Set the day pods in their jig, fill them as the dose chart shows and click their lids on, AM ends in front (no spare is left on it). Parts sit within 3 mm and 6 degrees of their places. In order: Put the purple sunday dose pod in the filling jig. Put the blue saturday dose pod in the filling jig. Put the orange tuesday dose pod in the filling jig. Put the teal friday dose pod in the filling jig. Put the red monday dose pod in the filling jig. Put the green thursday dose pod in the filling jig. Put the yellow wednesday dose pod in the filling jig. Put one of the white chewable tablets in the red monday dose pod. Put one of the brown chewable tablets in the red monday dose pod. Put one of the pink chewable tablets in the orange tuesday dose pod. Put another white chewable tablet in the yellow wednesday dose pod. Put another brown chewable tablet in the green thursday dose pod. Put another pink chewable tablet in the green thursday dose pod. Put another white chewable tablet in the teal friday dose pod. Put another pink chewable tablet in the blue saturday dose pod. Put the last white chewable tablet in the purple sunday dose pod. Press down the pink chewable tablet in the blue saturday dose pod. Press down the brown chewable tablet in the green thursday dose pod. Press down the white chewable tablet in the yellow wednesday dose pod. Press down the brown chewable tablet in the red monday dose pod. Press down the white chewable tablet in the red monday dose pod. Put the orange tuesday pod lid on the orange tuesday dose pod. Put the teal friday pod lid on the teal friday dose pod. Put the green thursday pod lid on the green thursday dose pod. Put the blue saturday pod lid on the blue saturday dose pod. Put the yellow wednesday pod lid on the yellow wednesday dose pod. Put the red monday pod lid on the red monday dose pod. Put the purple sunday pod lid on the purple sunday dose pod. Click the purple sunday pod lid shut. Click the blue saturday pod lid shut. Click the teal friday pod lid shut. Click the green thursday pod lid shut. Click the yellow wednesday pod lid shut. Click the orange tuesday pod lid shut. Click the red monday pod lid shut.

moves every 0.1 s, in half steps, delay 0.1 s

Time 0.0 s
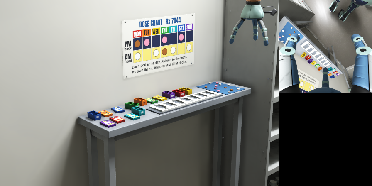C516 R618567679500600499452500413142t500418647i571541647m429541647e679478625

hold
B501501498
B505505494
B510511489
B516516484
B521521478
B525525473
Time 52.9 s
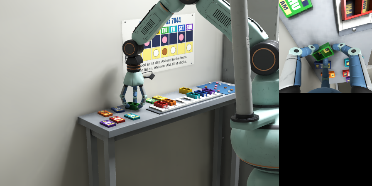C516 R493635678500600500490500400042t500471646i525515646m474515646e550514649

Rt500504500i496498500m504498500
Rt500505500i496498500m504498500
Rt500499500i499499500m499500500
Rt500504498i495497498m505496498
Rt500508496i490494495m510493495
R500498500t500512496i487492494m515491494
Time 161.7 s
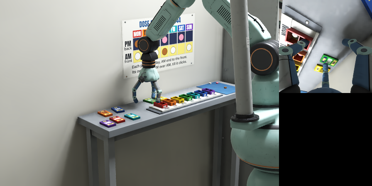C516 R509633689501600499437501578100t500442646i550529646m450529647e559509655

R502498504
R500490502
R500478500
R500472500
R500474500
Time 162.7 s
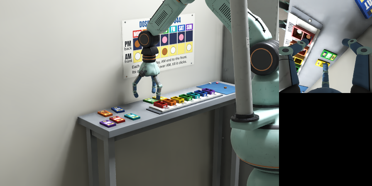C516 R510627690500600500437500578100t500442647i550529646m450529647e562506653

R514504477
R518506471
R518510471
R511518481
R504524494
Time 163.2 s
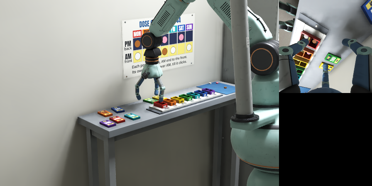C516 R513629683500600500437500578100t500442647i550529646m450529647e563504651

R500524500
R500520500
R500512502
R502504504
R502504506
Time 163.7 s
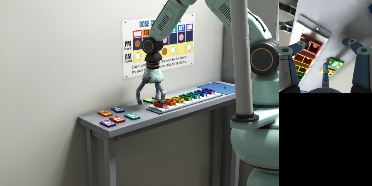C516 R513633683501600499437501578100t500441646i550529646m450529647e561506652

R502504506
R500498504
R500490502
R500478502
R500470500
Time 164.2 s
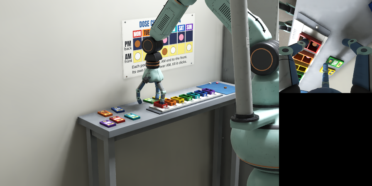C516 R514632684501600499437501578100t500442647i550529646m450529647e562505652

R500476500
R500484500
R500492500
hold
hold
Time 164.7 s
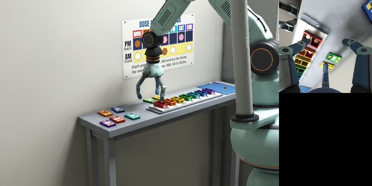C516 R514627684500600500437500578100t500442647i550529646m450529647e564503650

R500508498
R500516496
R500524496
R500526498
R500522500
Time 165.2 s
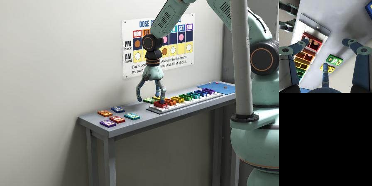C516 R514631684500600500437500578100t500442647i550529646m450529647e562505651

R500516500
R500508502
hold
R500504504
hold
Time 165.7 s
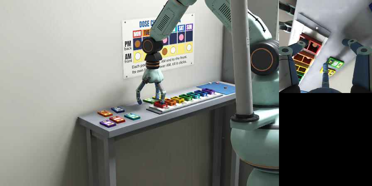C516 R514633684501600499437501578100t500441646i550529646m450529647e561506652

R502498504
R500490502
R500478500
R500472500
R500476500
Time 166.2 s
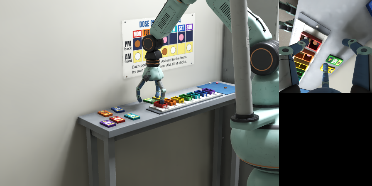C516 R514629684500600500437500578100t500442647i550529646m450529647e563504651

R500482500
hold
R500498500
hold
hold
R490500495t500512500i489494500m510494500
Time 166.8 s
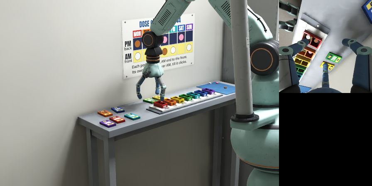C516 R514627684500600500437500578100t500442647i550529646m450529647e564503650

R479500489
R459502477t500511500i489494500m510494500
R442502468t500507498i490494493m510494493
R425502459500502502500t500510492i490494490m510494490
R415502454500504502500t500511489i490494487m511494487
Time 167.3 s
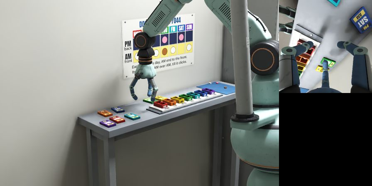C516 R501627678500600500438500578064t500458644i534519641m466520641e558506648

R409502450t500510488i496498494m504498494
R409504450500502500500t500503495i497498495m503498495
R409504452t500500499
R411502454500502502500t500499501
R417502454t500501498
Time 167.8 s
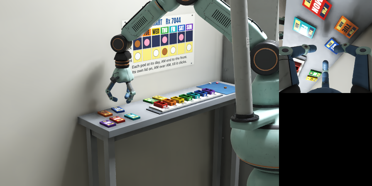C516 R476628665501600500440500580050t500466635i528516633m472516633e544517642

R428504461500502502500t500502500i498499499m502499499
R446512470t500501500i500501500m500501500
R463520480500502502500t500501500m500501500
R481520491
R494518498i501500500m499500500
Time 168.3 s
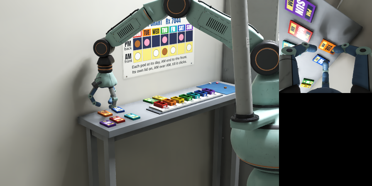C516 R463631658500600500441500581048t500467634i527516632m473516632e536526638

Rt500501498
R502504500
Rt500500499
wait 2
R502506500500498500500
R502514500500496500500
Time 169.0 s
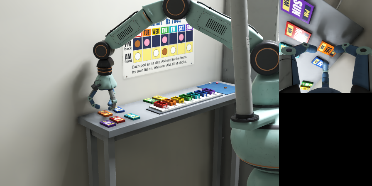C516 R463633658500600500441500581048t500468633i528516632m472516632e536527639

R502522500500496500500
R500528500
R500524500
R500518500
hold
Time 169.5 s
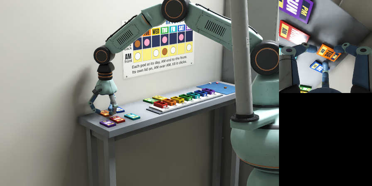C516 R464639658500600500439500579048t500468633i528516632m472516632e535530639

hold
Rt500504500i496498500m505497500
hold
Ri496498500
Ri496498500m504498500
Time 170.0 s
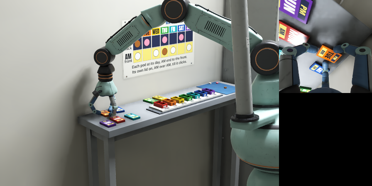C516 R464639658500600500439500579042t500471633i525514632m475514633e535530639

Rt500506500i500501500m500501500
Ri500501500
Rm500501500
Rt500499500i497498499m503498499
Rt500499499i495497498m505497498
